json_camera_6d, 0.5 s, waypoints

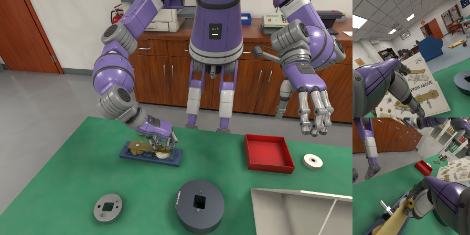R -48 92 626, 3 76 65, 100 -7 3, 25, tips 14 27 125, 24 67 125, 6 67 125, -10 43 56. L 273 9 444, -4 96 27, 0 -27 96, 96, tips 15 12 123, 21 -106 124, 4 -106 125, -13 -107 122. Base. Camera 534, -5 -76 -65
{"right": {"position": [-0.048, 0.092, 0.626], "rotation": [-0.070, -0.652, 0.755, 0.997, -0.067, 0.034], "gripper": 0.025, "thumb": [0.014, 0.027, 0.125], "index": [0.024, 0.067, 0.125], "middle": [0.006, 0.067, 0.125], "ring": [-0.010, 0.043, 0.056]}, "left": {"position": [0.273, 0.009, 0.444], "rotation": [-0.999, -0.036, -0.008, 0.002, -0.270, 0.963], "gripper": 0.096, "thumb": [0.015, 0.012, 0.123], "index": [0.021, -0.106, 0.124], "middle": [0.004, -0.106, 0.125], "ring": [-0.013, -0.107, 0.122]}, "base": [0.000, 0.000, 0.000]}

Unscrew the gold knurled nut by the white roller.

{"right": {"position": [-0.049, 0.092, 0.626], "rotation": [0.792, -0.418, 0.445, 0.609, 0.496, -0.618], "gripper": 0.035, "thumb": [0.015, 0.021, 0.125], "index": [0.024, 0.072, 0.125], "middle": [0.006, 0.071, 0.125], "ring": [-0.010, 0.041, 0.065]}, "left": {"position": [0.273, 0.009, 0.444], "rotation": [-0.999, -0.034, -0.007, 0.002, -0.270, 0.963], "gripper": 0.096, "thumb": [0.015, 0.012, 0.123], "index": [0.021, -0.106, 0.124], "middle": [0.004, -0.106, 0.125], "ring": [-0.013, -0.107, 0.122]}, "base": [0.000, 0.000, 0.000]}
